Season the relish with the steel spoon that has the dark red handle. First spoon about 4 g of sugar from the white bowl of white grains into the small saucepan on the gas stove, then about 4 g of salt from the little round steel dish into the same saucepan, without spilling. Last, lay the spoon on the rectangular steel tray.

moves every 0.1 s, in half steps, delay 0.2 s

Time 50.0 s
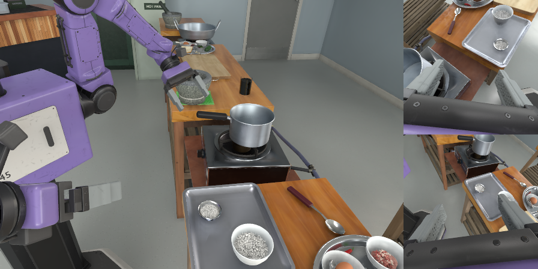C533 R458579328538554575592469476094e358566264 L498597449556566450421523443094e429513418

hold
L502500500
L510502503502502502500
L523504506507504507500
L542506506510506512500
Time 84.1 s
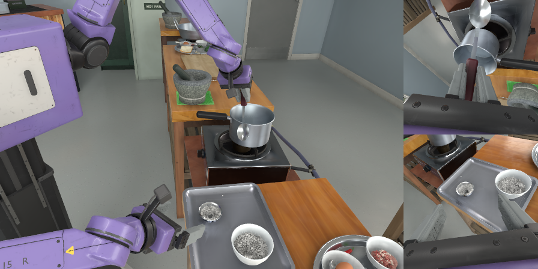C533 R494623352552554566579500438094e396563279 L539596447536587534411521540020e462487438

L492556404462514535500
L491562401463516533500
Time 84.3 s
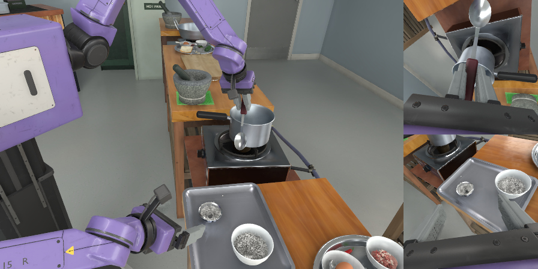C533 R494623351552554566578500438094e396563279 L538600439528593522411517541020e465491446

L491564400463516533500
L488572395460516534500
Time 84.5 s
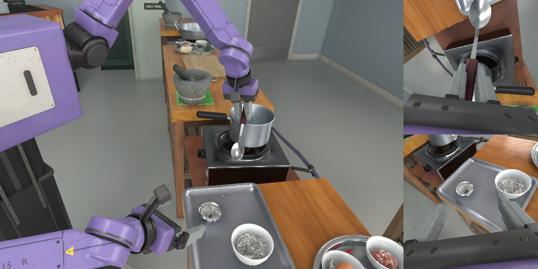C533 R494623352552554566578500438094e396563279 L538605431520597511411513544020e470496452

L488578391458516536500
L486588391458516538500
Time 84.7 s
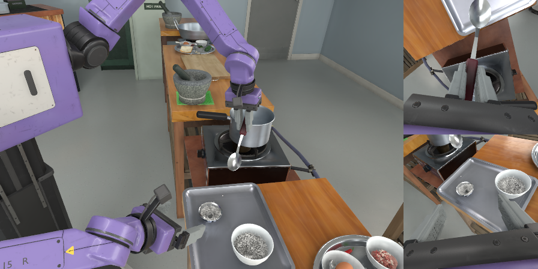C533 R494623352552554566578500438094e396563279 L537609424513599502412511546020e472499454

L488594395456516538500
L487600399456514538500
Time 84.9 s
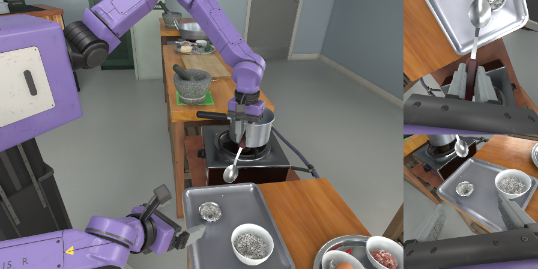C533 R494623352552554566578500438094e396563279 L536617412499599487414506551020e481513458

L488604405456514536500
L486610417463512533500e549624445
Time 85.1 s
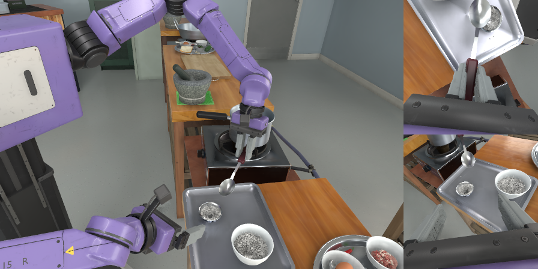C533 R494624352552554566578500438094e396563279 L535625403487596475416503554020e487524458

L486618431470510526500e537624441
Re500500500 L489618452479506517500e524618451
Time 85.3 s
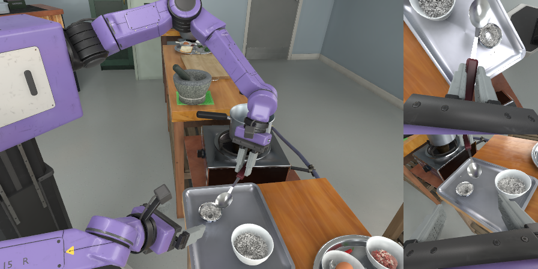C533 R494624352552554566578500438094e396563279 L535634396476591465418501558020e492534454

L490612472486504510500e511614467
L493590491
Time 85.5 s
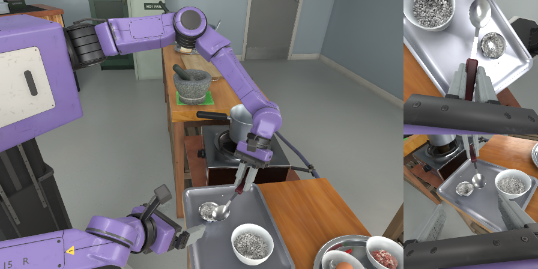C533 R494624352552554566578500438094e396563279 L534641391471587460420500559020e493539450

L494568499
L496546501
